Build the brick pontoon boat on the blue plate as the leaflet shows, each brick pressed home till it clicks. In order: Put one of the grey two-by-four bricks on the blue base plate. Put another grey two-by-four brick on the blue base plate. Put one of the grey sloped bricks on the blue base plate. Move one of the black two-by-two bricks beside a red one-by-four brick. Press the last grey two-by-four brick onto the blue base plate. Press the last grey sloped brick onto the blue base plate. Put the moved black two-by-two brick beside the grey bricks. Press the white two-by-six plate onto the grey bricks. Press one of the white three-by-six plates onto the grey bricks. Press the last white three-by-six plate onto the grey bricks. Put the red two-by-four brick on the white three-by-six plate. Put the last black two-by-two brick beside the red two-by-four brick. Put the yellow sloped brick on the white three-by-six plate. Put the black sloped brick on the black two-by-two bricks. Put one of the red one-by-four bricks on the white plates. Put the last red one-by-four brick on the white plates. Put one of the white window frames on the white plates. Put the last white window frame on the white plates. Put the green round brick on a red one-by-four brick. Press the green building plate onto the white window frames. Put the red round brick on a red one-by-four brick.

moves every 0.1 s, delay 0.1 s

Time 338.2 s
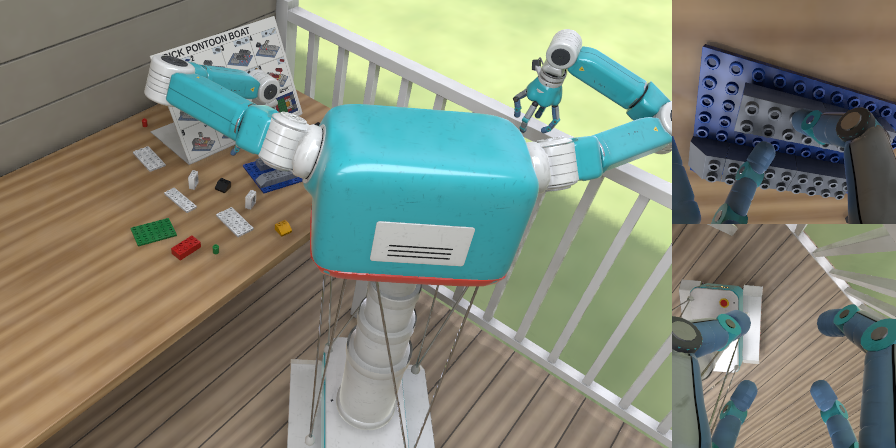C544 R645718583498599512579509439062t500462623i538500623m500537623r462500623e706689544 L483774600509600499500501600019t500516623i596500609m500483623r404500609e430693552

L500498500501524504500t500496501m500505500
L500499499501515503500t500496501m500505500
L500499499t500495500m500505500
L500499499500501500500t500494500m500506500
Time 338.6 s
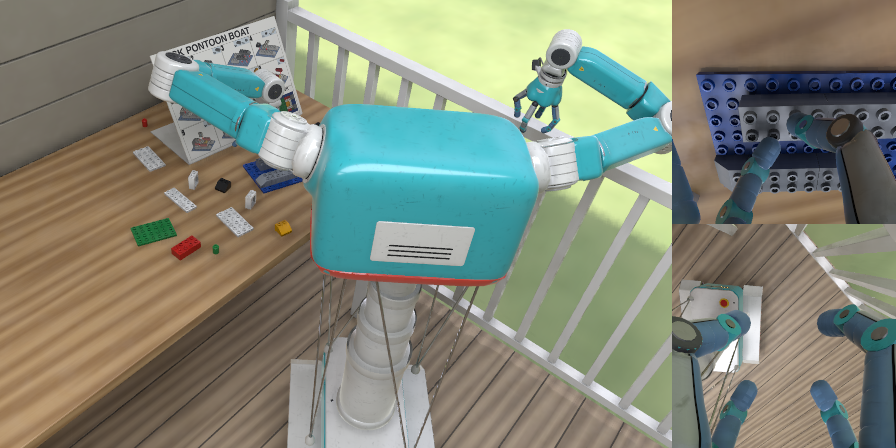C544 R645718583498599512579509439062t500462623i538500623m500537623r462500623e706689544 L483774600505600499523500597010t500511624i596500608m500488623r404500609e431692554

Lt500494500m500506500
Lt500495500m500506500
Lt500498499m500503499
Lt500491495i498500502m500513493r501500501
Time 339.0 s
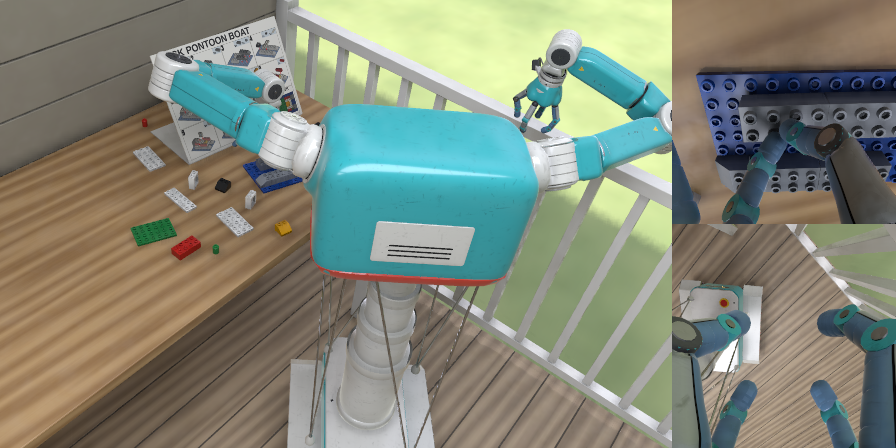C544 R645718583498599512579509439062t500462623i538500623m500537623r462500623e706689544 L483774600505600499524500597000t500505624i596500608m500493624r404500609e432692554

Lt500482488i496500504m500525481r503500503
Lt500480486i495500504m500528478r505500504
Lt500488492i495500504m500519487r506500505
Lt500495497i495500504m500509495r505500504
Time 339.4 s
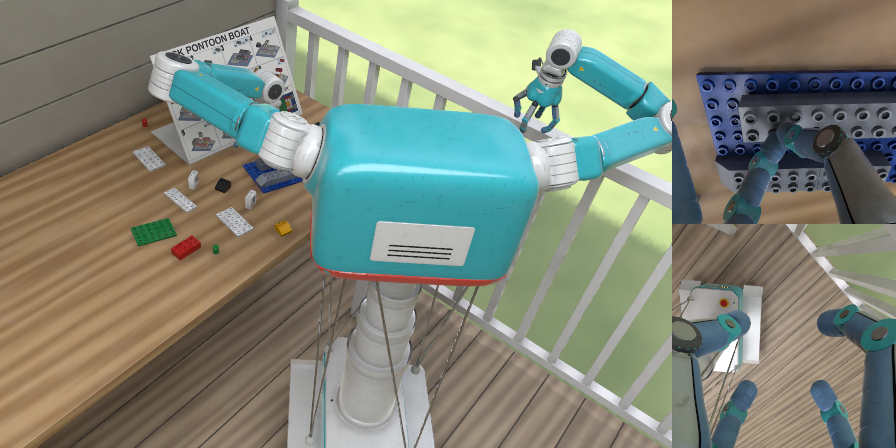C544 R645718583498599512579509439062t500462623i538500623m500537623r462500623e706689544 L482774600505600499523500597000t500503622i591500613m500495623r408500612e431692554

Lt500499499i495500504m500503498r505500504
Li494500504r504500503
Lt500498498i497500502r501500501
Lt500498498r499500499
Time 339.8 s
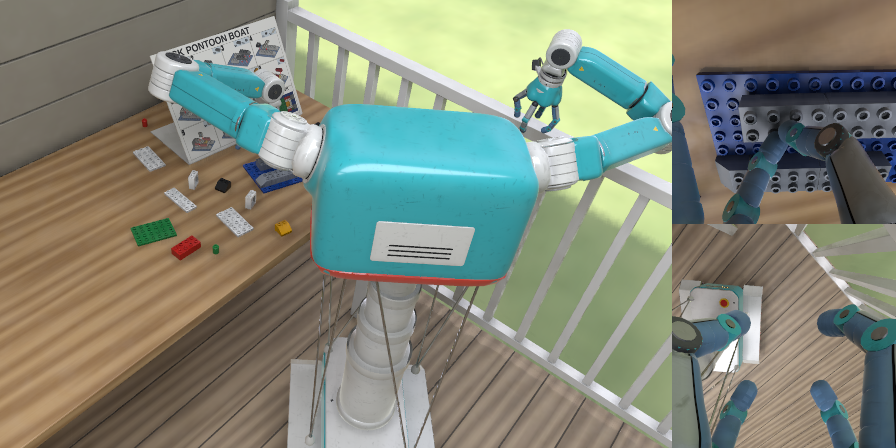C544 R645718583498599512579509439062t500462623i538500623m500537623r462500623e706689544 L482774600505600499523500597000t500504623i586500616m500494623r413500616e431692554

Li499500500r498500498
Li500500499r498500498
hold
Li501500499r496500497
